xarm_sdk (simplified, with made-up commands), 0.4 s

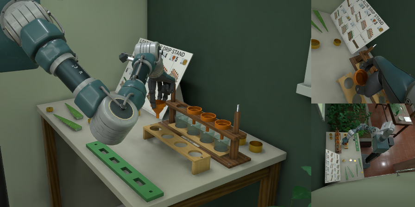R 477 -108 149, 0 -1 -100, 81 59 -1, 46, tips 15 14 124, 23 75 125, 6 75 125, -10 41 57, -22 41 52. Base. Camera -91 -1174 595, 43 83 -35, 89 -46 1
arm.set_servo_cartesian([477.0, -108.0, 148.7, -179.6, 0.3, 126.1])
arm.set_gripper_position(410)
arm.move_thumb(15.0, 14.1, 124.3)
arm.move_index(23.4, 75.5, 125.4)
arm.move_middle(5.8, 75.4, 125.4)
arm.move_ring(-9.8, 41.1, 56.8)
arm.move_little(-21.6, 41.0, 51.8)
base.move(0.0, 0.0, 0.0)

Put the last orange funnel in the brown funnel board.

arm.set_servo_cartesian([548.2, -86.7, 196.3, -179.5, 0.2, 126.2])
arm.set_gripper_position(280)
arm.move_thumb(16.0, 26.6, 123.3)
arm.move_index(22.8, 69.0, 124.5)
arm.move_middle(5.7, 70.0, 124.0)
arm.move_ring(-9.8, 43.1, 55.8)
arm.move_little(-21.6, 42.0, 50.8)
base.move(-0.1, 0.1, 0.0)
